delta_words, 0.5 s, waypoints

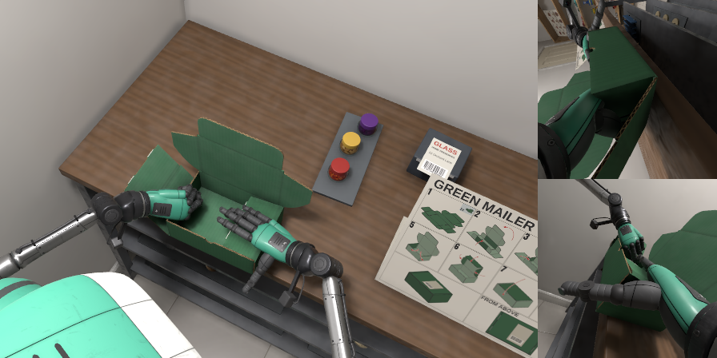R 7 1108 485, -41 87 28, -71 -49 50, 96, tips 107 1 80, 27 146 94, 4 156 99, -15 136 106, -35 121 88. L -134 1081 608, 36 51 78, -91 1 41, 0, tips 12 -37 124, 25 -48 125, 7 -50 123, -10 -43 56, -22 -41 51. Base. Camera 1124, 4 85 52, 100 -5 0

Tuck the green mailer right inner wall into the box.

R down 2 away 2 tipaway 0t500500500i500500500m500501499r494478513l500496504 L down 11 tipaway 2 cw 1 tipright 1t507470486i494515493m498509495r500500500l500500500 B500500500
